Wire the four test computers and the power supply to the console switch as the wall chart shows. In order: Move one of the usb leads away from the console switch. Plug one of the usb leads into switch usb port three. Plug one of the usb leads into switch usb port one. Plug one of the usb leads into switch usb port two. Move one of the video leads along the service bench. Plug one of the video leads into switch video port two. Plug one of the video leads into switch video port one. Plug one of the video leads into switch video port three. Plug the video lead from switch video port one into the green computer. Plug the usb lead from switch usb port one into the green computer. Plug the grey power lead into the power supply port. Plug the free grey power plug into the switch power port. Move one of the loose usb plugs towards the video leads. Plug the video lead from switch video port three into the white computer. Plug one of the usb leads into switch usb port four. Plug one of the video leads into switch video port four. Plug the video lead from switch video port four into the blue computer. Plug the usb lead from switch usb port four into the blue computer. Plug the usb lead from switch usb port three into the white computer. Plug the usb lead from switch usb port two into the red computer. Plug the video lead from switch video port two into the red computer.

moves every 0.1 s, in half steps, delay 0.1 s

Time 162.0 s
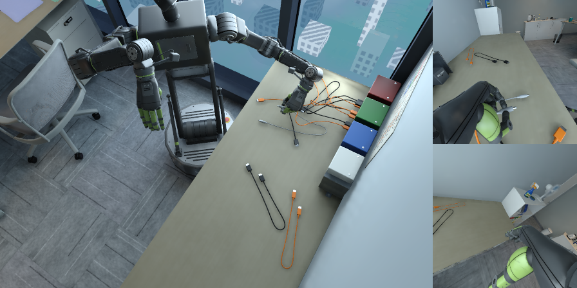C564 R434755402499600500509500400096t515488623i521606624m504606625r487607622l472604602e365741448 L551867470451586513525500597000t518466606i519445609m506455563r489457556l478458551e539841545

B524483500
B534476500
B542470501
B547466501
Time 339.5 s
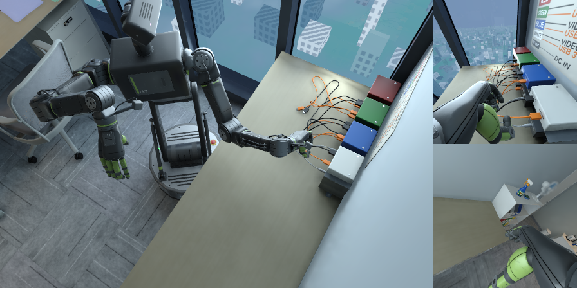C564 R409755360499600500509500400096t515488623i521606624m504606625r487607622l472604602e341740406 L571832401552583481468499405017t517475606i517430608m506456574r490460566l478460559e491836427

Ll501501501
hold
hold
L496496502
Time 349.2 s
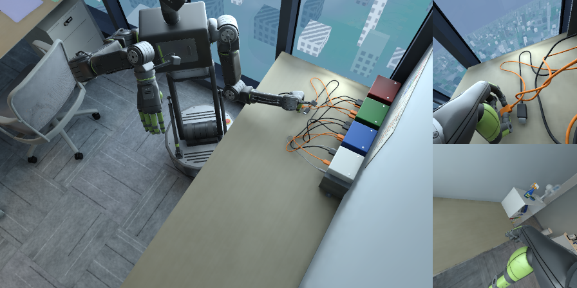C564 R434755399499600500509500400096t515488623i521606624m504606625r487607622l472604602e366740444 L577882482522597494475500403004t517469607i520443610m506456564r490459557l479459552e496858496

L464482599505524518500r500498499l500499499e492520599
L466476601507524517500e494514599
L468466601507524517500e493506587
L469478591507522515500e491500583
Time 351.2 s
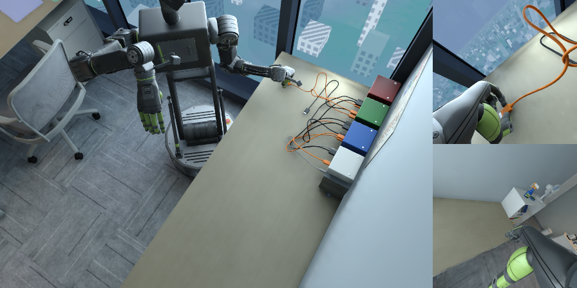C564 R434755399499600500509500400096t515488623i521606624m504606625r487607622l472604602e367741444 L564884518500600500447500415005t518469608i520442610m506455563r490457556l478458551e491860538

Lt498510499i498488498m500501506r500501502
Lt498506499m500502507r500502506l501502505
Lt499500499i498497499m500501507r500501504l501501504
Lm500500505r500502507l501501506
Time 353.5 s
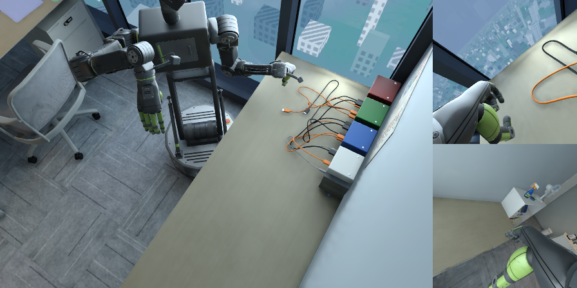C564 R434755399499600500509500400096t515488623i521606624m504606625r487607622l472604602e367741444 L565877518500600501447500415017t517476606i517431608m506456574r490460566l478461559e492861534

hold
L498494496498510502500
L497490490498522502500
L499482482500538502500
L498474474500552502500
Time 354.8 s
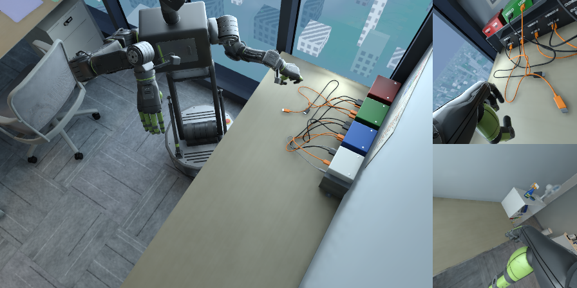C564 R434755399499600500509500400096t515488623i521606624m504606625r487607622l472604602e367741444 L564865503500600503400500501017t517476606i517431608m506456574r490460566l478461559e500853556

L500488472490558505500e520466545
L500490474488554505500e517470537
L500494474488552505500
L500496474488552505500
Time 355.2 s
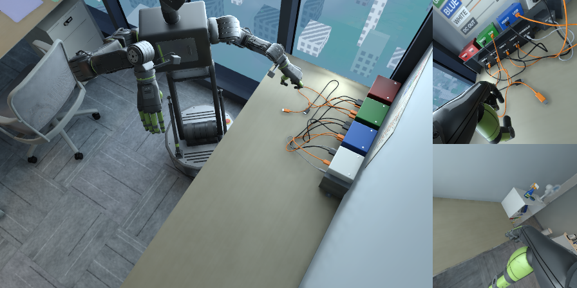C564 R434755399499600500509500400096t515488623i521606624m504606625r487607622l472604602e367741444 L564862496498600498410499544017t517476606i517431608m506456574r490460566l478461559e506845567

L500498474487550507500
L500500476487550511500
L500504474487552513500
L500508472487552515500
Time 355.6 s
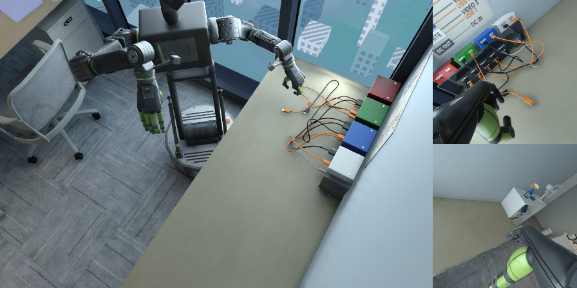C564 R434755399499600500509500400096t515488623i521606624m504606625r487607622l472604602e367741444 L564862490490599492434500575017t517476606i517431608m506456574r490460566l478461559e513839572

L500512470487554519500
L497514468490558523500e566490469
L497516468492558523500
L497520468494558523500
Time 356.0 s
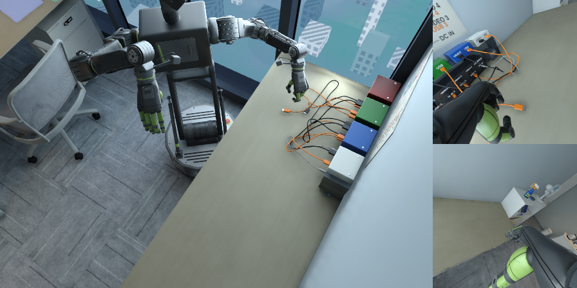C564 R434755399499600500509500400096t515488623i521606624m504606625r487607622l472604602e366741444 L563865484473596492470500595017t517476606i517431608m506456574r490460566l478461559e525835569

L496526470498556522500
L496530470500552522500
L496534476501544518500
L497538482501534514500
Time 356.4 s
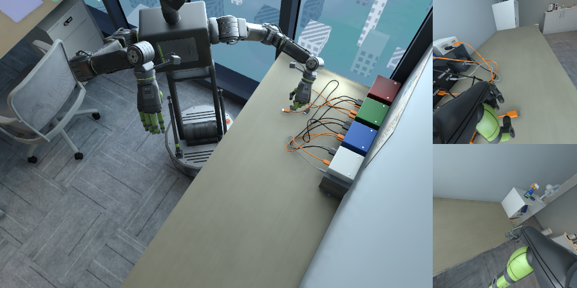C564 R434755399499600500509500400096t515488623i521606624m504606625r487607622l472604602e366741444 L562871477456590505512500599017t517476606i517431608m506456574r490460566l478461559e541833556

L497534490501522508500
L496526498500510502500
L498514502500504500500
L498506502
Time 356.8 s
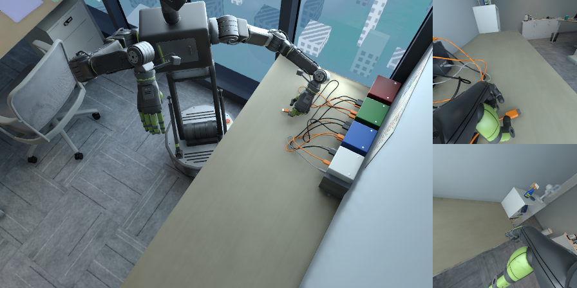C564 R434755399499600500509500400096t515488623i521606624m504606625r487607622l472604602e366741444 L562878475452587514530501596017t517476606i517431608m506456574r490460566l478461559e546833547

L498500500
hold
hold
hold
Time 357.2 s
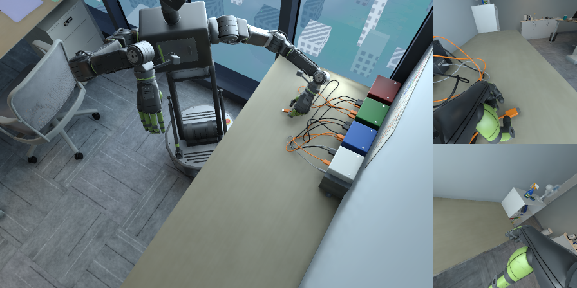C564 R434755399499600500509500400096t515488623i521606624m504606625r487607622l472604602e366741444 L562880475452586514530501595017t517476606i517431608m506456574r490460566l478461559e546833546

L491506507502498498500
L483514511502496498500
L485514511
L493512507500498500500
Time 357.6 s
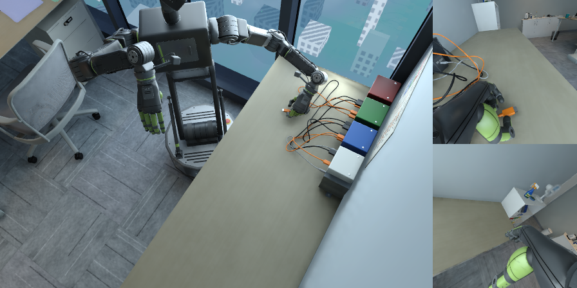C564 R434755399499600500509500400096t515488623i521606624m504606625r487607622l472604602e366741444 L560882476452587514529500596017t517476606i517431608m506456574r490460566l478461559e545834548

L498514502
L498514502
L498512502
L498508502
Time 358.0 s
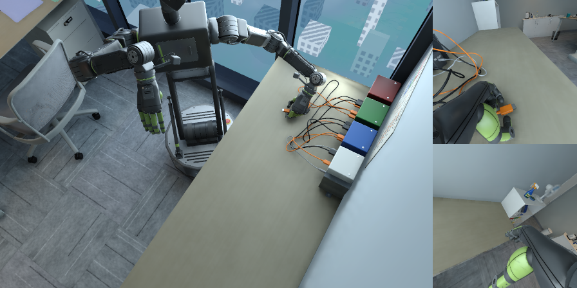C564 R434755399499600500509500400096t515488623i521606624m504606625r487607622l472604602e366741444 L559885476452587514528500596017t517476606i517431608m506456574r490460566l478461559e544835548

hold
hold
hold
L498498502t501495501i500504501
L498496504502498500500
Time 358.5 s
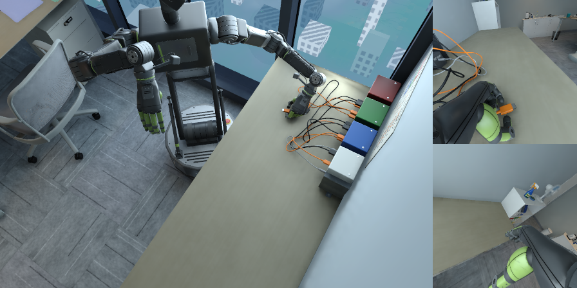C564 R434755399499600500509500400096t515488623i521606624m504606625r487607622l472604602e366741444 L559886476452587514528500596017t517476606i517431607m506456574r490460566l478461559e543836547

L498494504i500505500
Lt500498500i500505500
Li501505500
Lt500498499i501505500
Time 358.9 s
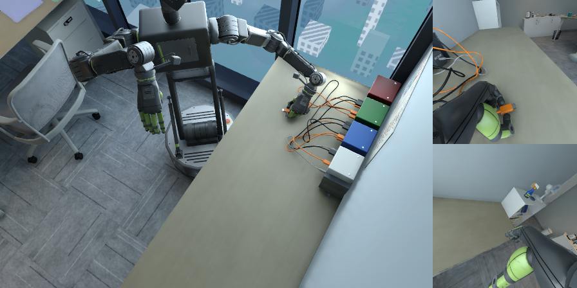C564 R434755399499600500509500400096t515488623i521606624m504606625r487607622l472604602e366741444 L560885476452587514527499596010t518471607i518436608m506456574r490460566l478461559e543835548

L498498500t500497500i501505500
Lt500496500i500505500
Lt500501499i500501499
Lt500499498i500503498m500500499r500500499l500500499
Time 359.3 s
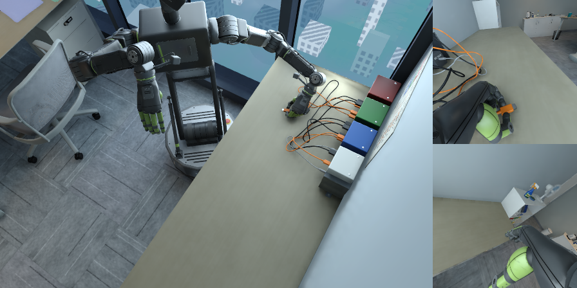C564 R434755399499600500509500400096t515488623i521606624m504606625r487607622l472604602e366741444 L559885476452586514527499596005t517469607i518441609m506456574r490460566l478461559e543835548

Lt501496497i501505496m500500497r500500497l501500497
Lt501493498i501506497
L498494502t501492497i502508496m500500497r500500497
L498480502t501487494i503513493m500500497r500500497l500500498
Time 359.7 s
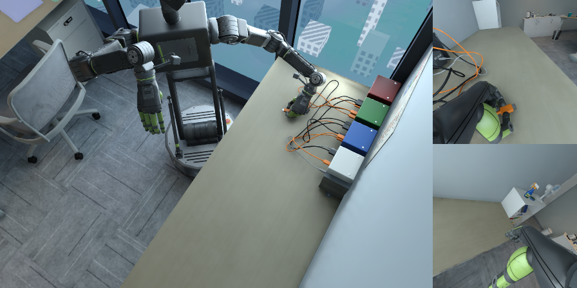C564 R434755399499600500509500400096t515488623i521606624m504606625r487607622l472604602e366741444 L560885476452587514527499596004t518468606i518441608m506456572r490460564l479461557e543835548

L500462502498496500500t501483491i503517489m500500497l500500498
L514446505498480500500i501518489m500500497r500500497l500500498
L529436510500462500500t502482490i499518488m500500497r500500497l501499498
L539438513500448498500i501519488m500500497l501499498
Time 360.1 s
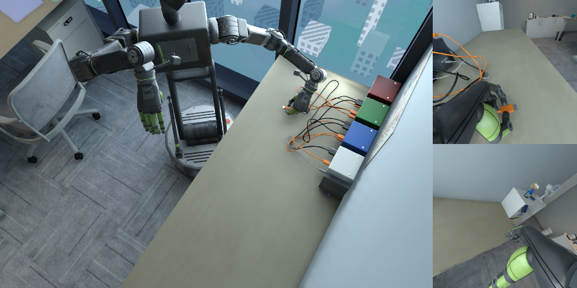C564 R434755399499600500509500400096t515488623i521606624m504606625r487607622l472604602e366741444 L561879476451587511521500598003t517467606i521441608m506456568r490460561l479461555e543834551

L545448514500440498500m500500497r500499498l500499498
L547454514500438500500m500500497r500499498l500499498
L547458514500438500500
L547460514500438498500t503481489i504520487m500499498r499499499l500499499
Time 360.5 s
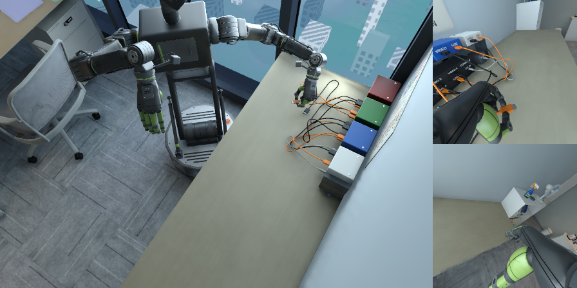C564 R434755399499600500509500400096t515488623i521606624m504606625r487607622l472604602e366741444 L571867478451587490479500598004t517467607i519441609m506456564r490459558l479459552e538834559

L547460514500436498500
L547462514498436500500
L545464514498436500500r500499499
L545466514500438498500
